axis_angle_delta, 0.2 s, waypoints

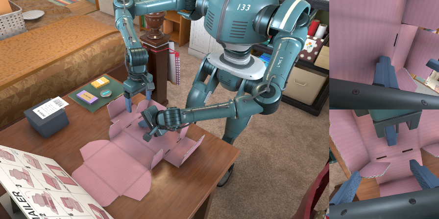R 499 -116 82, 5 -1 -100, 100 1 5, 95. L 529 -73 16, 2 -76 -65, 0 -65 76, 0. Base. Camera 969 447 724, -54 -49 -68, -67 74 0

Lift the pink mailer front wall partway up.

right position: 2.2 -0.1 -0.8; rotation: -0.07 -1.00 0.00 3.9; gripper: 9.4
left position: -0.5 0.0 -1.2; rotation: 0.62 0.65 -0.43 1.8
base: 0.0 0.0 0.0
